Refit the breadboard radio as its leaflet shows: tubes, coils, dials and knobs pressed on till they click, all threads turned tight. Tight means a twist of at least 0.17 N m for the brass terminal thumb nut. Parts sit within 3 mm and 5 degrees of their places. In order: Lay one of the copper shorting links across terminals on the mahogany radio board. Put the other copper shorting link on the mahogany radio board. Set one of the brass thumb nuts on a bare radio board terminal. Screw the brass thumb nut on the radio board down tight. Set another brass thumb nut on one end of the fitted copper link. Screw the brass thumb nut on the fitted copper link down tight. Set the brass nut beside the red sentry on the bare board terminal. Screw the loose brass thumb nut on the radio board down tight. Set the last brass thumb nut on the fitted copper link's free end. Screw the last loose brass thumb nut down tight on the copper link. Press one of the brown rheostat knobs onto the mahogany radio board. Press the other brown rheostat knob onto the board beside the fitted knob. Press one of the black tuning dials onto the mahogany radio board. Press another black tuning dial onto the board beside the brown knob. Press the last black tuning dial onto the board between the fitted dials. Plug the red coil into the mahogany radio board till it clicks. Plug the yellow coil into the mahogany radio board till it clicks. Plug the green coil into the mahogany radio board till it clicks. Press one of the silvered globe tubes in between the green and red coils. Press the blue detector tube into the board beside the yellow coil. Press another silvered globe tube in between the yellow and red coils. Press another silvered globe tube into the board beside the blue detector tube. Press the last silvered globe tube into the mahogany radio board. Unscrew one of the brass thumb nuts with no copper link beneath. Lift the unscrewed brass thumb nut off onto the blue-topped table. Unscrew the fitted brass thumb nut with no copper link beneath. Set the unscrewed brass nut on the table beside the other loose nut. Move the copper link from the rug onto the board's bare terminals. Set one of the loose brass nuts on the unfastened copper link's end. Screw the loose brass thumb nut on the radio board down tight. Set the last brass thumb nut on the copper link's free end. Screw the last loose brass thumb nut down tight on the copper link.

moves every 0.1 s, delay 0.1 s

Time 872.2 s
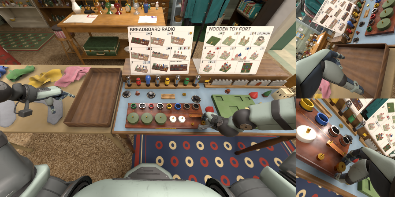C553 R578643318499600501511499599033t513516605i520562605m506562605r491534555e606534275 L404603321499600500449500414061t512511603i513411604m505464562r491466555e428512277

R499499501501462500500
R500500501501456500500
R500501500500450500500
R500501500500448499500
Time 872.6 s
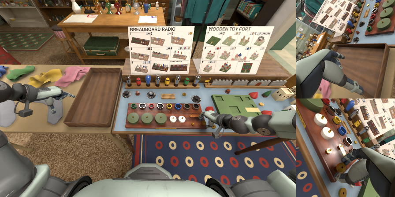C553 R578643318499600501460498591033t513516605i520562605m506562605r491534555e611535268 L405603321500600500449500414061t512511603i513411604m505464562r491466555e428512277

R499501500500446500500
R499500499500446500500
R499500498500447500500
R498501499500447500500
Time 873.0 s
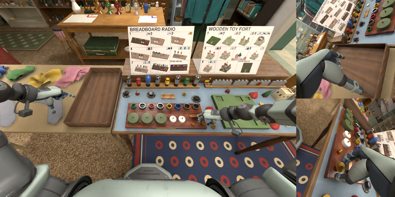C553 R578643318499600502407499536033t513516605i520562605m506562605r491534555e609536273 L405603321499600500449500414061t512511603i513411604m505464562r491466555e428511277

R498501499499447500500
R499501498499447500500
R499500498500447500500
R499501498500447500500
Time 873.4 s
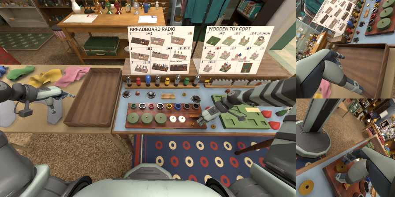C553 R578643318499600501408500461033t513516605i520562605m506562605r491534555e596538289 L405603321499600500449500414061t512511603i513411604m505464562r491466555e428511277

R499501498500447499500
R499501499500448499500
R499500499500451500500
R499500499499469500500
